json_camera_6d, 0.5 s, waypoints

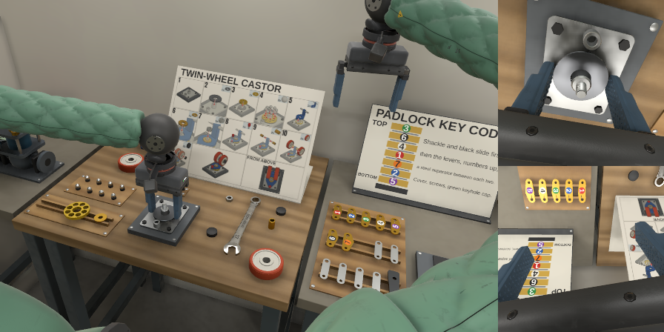R 247 -135 844, -6 83 56, -100 -9 3, 110. L -202 105 951, -6 83 56, -95 -21 22, 57. Base. Camera 665, 6 -83 -56
{"right": {"position": [0.247, -0.135, 0.844], "rotation": [-0.077, 0.551, -0.831, -0.995, -0.092, 0.032], "gripper": 0.110}, "left": {"position": [-0.202, 0.105, 0.951], "rotation": [-0.299, 0.518, -0.801, -0.953, -0.211, 0.219], "gripper": 0.057}, "base": [0.000, 0.000, 0.000]}

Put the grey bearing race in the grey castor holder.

{"right": {"position": [0.247, -0.135, 0.844], "rotation": [-0.077, 0.551, -0.831, -0.995, -0.091, 0.032], "gripper": 0.110}, "left": {"position": [-0.202, 0.109, 0.953], "rotation": [-0.298, 0.513, -0.805, -0.953, -0.212, 0.218], "gripper": 0.067}, "base": [0.000, -0.001, 0.001]}
